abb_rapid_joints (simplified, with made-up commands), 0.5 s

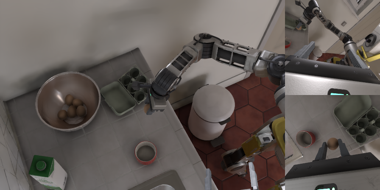R joints 69 48 -50 98 -115 104 45, 516 -281 133, 29 -4 -96, -13 -99 0, 36. L joints 71 33 -29 93 -46 89 -12, 382 76 370, -35 -90 -27, -88 22 42, 110. Torso joints 436. Camera 662 256 1345, -10 -44 -89, -96 27 -2
T_ROB_R: MoveAbsJ [68.5,48.4,-49.7,98.2,-114.8,103.7,45.2], v10, fine, tool0;
T_ROB_R: g_MoveTo 36.3;
T_ROB_L: MoveAbsJ [71.4,33.4,-29.4,92.7,-45.7,89.3,-12.4], v10, fine, tool0;
T_ROB_L: g_MoveTo 110.0;
Set_torso [435.8];

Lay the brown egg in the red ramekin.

T_ROB_R: MoveAbsJ [71.0,33.8,-55.8,95.8,-125.1,100.7,54.0], v300, fine, tool0;
T_ROB_R: g_MoveTo 35.0;
